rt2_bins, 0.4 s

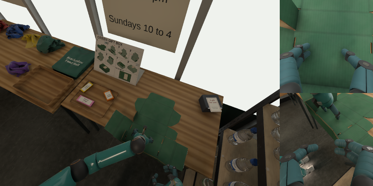R 434 -152 93, 40 64 -66, 83 -55 -2, 38, tips 0 -28 130, 12 27 129, -12 27 129. L 585 13 22, 49 7 -87, 5 -100 -6, 83, tips 0 49 145, 12 -51 147, -12 -51 146. Base. Camera 332 -70 904, 51 23 -83, 44 -90 2

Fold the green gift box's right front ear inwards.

0 117 126 118 134 121 141 161 128 128 127 128 129 128 128 128 128 128 128 128 128 128 128 77 128 130 128 128 128 128 128 128 128 128 128 128
